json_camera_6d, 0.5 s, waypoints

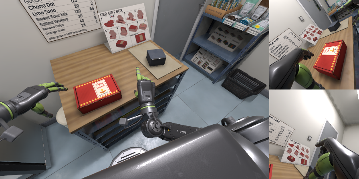R 9 -40 510, -25 -45 86, 8 -89 -44, 71, tips 15 -12 123, 15 106 124, 6 43 74, -10 40 66, -21 39 60. L -318 50 443, 10 29 95, -30 92 -25, 96, tips 15 12 123, 21 -106 124, 4 -106 125, -12 -107 121, -28 -104 102. Base. Head -20 54. Camera 1430, 0 -59 -81
{"right": {"position": [0.009, -0.040, 0.510], "rotation": [-0.965, 0.037, -0.258, 0.084, -0.894, -0.441], "gripper": 0.071, "thumb": [0.015, -0.012, 0.123], "index": [0.015, 0.106, 0.124], "middle": [0.006, 0.043, 0.074], "ring": [-0.010, 0.040, 0.066], "little": [-0.021, 0.039, 0.060]}, "left": {"position": [-0.318, 0.050, 0.443], "rotation": [0.948, 0.263, -0.177, -0.302, 0.920, -0.250], "gripper": 0.096, "thumb": [0.015, 0.012, 0.123], "index": [0.021, -0.106, 0.124], "middle": [0.004, -0.106, 0.125], "ring": [-0.012, -0.107, 0.121], "little": [-0.028, -0.104, 0.102]}, "base": [0.000, 0.000, 0.000], "head": [-0.343, 0.942]}

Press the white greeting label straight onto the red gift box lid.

{"right": {"position": [0.011, -0.040, 0.510], "rotation": [-0.965, 0.037, -0.258, 0.083, -0.894, -0.441], "gripper": 0.071, "thumb": [0.015, -0.012, 0.123], "index": [0.015, 0.105, 0.124], "middle": [0.006, 0.043, 0.074], "ring": [-0.010, 0.040, 0.066], "little": [-0.021, 0.039, 0.060]}, "left": {"position": [-0.317, 0.050, 0.443], "rotation": [0.948, 0.265, -0.177, -0.305, 0.916, -0.261], "gripper": 0.096, "thumb": [0.015, 0.011, 0.123], "index": [0.021, -0.105, 0.124], "middle": [0.004, -0.106, 0.125], "ring": [-0.012, -0.107, 0.121], "little": [-0.028, -0.104, 0.103]}, "base": [0.000, 0.000, 0.000], "head": [-0.342, 0.942]}
